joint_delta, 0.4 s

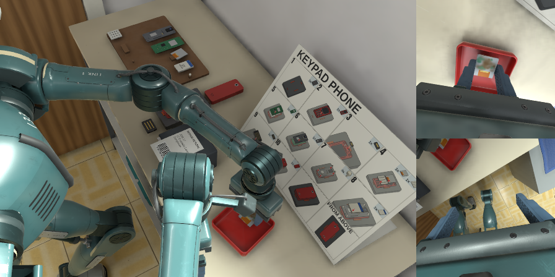R joints 94 45 -63 114 -74 115 -106, 374 -182 219, 0 0 -100, 0 -100 0, 110. L joints 86 -9 -88 49 85 -90 89, 530 -79 39, 0 0 -100, 52 -85 0, 37. Torso joints 254. Base. Camera 348 -430 841, 13 58 -80, 98 -21 0

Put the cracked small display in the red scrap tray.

R502499501499501501500500 L484499484498497521501487 T499
